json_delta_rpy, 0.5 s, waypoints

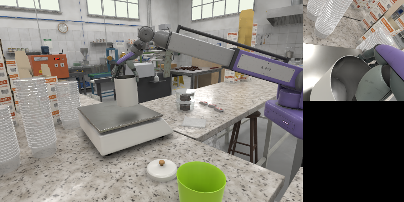R 875 56 1193, -1 0 -100, 100 -8 -1, 93, tips 15 -10 121, 21 109 117, 4 106 122, -12 106 119, -28 99 99. Camera 683 921 1326, 8 -96 -26, -100 -7 -3

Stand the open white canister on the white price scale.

{"arm": {"position": {"x": 37.9, "y": -19.8, "z": -34.7}, "rotation": {"roll": -0.1, "pitch": -0.4, "yaw": 4.4}, "grip": 0.94, "thumb": {"thumb_x": -0.5, "thumb_y": 20.1, "thumb_z": 2.0}, "index": {"index_x": -0.2, "index_y": -16.8, "index_z": 4.7}, "middle": {"middle_x": 0.1, "middle_y": -4.8, "middle_z": 0.9}, "ring": {"ring_x": 0.6, "ring_y": -2.7, "ring_z": 0.9}}}
